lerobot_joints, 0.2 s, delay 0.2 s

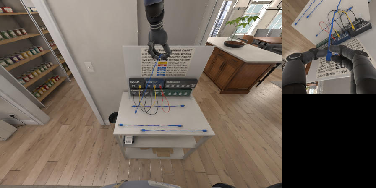R joints 146 17 -128 110 -72 26 119, 741 -125 576, 28 -26 -93, 65 76 -1, 6, tips 0 -17 158, 15 9 160, -15 15 160. Torso joints 849. Base. Head 0 42. Camera 140 -4 811, 74 0 -67, 0 -100 0
{"j1.pos": 146.1, "j2.pos": 17.1, "j3.pos": -127.7, "j4.pos": 109.6, "j5.pos": -71.5, "j6.pos": 25.9, "j7.pos": 119.1, "grip.pos": 4, "thumb_x.pos": 0.0, "thumb_y.pos": -16.6, "thumb_z.pos": 158.2, "index_x.pos": 15.2, "index_y.pos": 8.9, "index_z.pos": 159.6, "middle_x.pos": -15.2, "middle_y.pos": 15.5, "middle_z.pos": 159.9, "t1.pos": 848.8, "forward.pos": 0.0, "left.pos": 0.0, "turn_left.pos": 0.0, "pan.pos": 0.0, "tilt.pos": 42.1}

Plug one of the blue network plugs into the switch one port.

{"j1.pos": 144.1, "j2.pos": 16.4, "j3.pos": -127.4, "j4.pos": 111.0, "j5.pos": -69.6, "j6.pos": 23.2, "j7.pos": 121.1, "grip.pos": 0, "thumb_x.pos": 0.0, "thumb_y.pos": -0.5, "thumb_z.pos": 148.4, "index_x.pos": 15.2, "index_y.pos": -4.7, "index_z.pos": 151.8, "middle_x.pos": -15.2, "middle_y.pos": 0.7, "middle_z.pos": 152.5, "t1.pos": 848.7, "forward.pos": 0.1, "left.pos": 0.1, "turn_left.pos": 0.0, "pan.pos": 0.1, "tilt.pos": 42.0}
